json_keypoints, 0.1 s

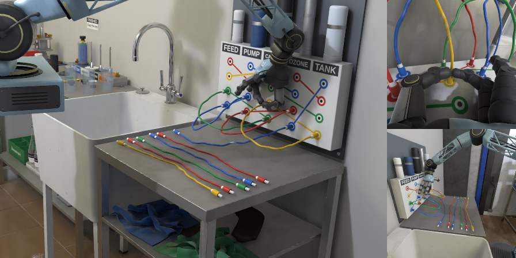R 898 125 997, 0 39 -92, -31 88 37, 0, tips 0 -12 161, 30 96 176, 0 10 162, -30 96 176. Base. Camera -33 -1335 1436, 40 87 -30, 91 -40 5
{"arm": {"points": [898.5, 78.1, 1107.7, 901.5, 116.5, 993.7, 895.4, 134.0, 1001.1], "thumb": [0.0, -12.2, 161.0], "index": [30.3, 96.0, 175.7], "middle": [0.0, 10.2, 162.0], "ring": [-30.3, 95.7, 175.8]}, "base": [0.0, 0.0, 0.000]}

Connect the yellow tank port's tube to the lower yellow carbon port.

{"arm": {"points": [897.5, 77.8, 1107.1, 900.9, 115.6, 992.8, 894.5, 134.0, 1000.6], "thumb": [0.0, -19.2, 158.0], "index": [30.3, 118.0, 162.7], "middle": [0.0, 16.2, 160.0], "ring": [-30.3, 118.7, 162.8]}, "base": [0.2, 0.0, 0.001]}
